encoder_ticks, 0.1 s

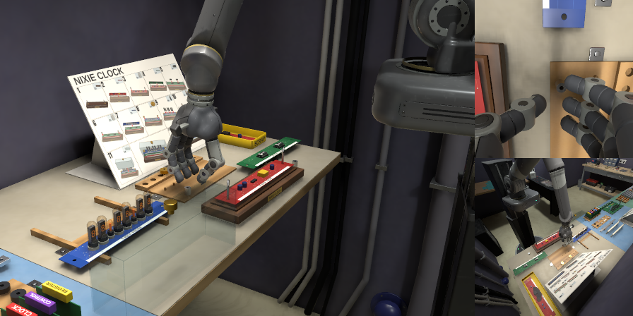R joints -5 46 0 114 -13 18 24, 556 38 63, 8 -3 -100, 96 -25 9, 20, tips 0 -22 174, 30 22 177, 0 21 177, -30 21 177. Torso joints 890. Base. Camera 135 1078 541, 27 -89 -36, -95 -30 3
1990,2572,2053,3349,1900,2248,2317,20,0,-22,174,30,22,177,0,21,177,-30,21,177,890,0,0,2048

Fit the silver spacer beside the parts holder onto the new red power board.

1978,2592,2048,3323,1904,2241,2326,15,0,-17,173,30,19,177,0,19,177,-30,18,177,890,0,0,2048
